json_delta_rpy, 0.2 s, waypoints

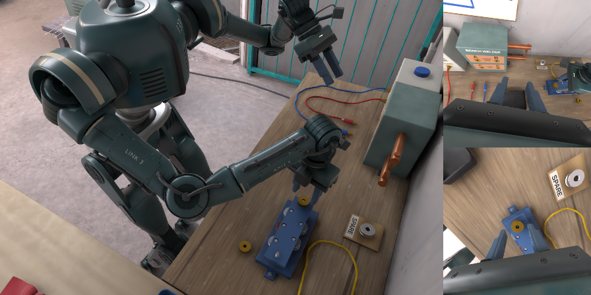R 512 3 96, 0 0 -100, 97 -25 0, 44. L 461 250 280, 69 -14 -71, -20 -98 0, 38. Base. Camera 596 -517 768, -37 59 -72, 86 52 -2

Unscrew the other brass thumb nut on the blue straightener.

{"right": {"position": {"x": 0.8, "y": -1.3, "z": -21.1}, "rotation": {"roll": 0.0, "pitch": 0.0, "yaw": 0.5}}, "left": {"position": {"x": 0.0, "y": 0.0, "z": -0.1}}, "base": {"forward": -0.1, "left": 0.0, "turn_left": 0.0}}
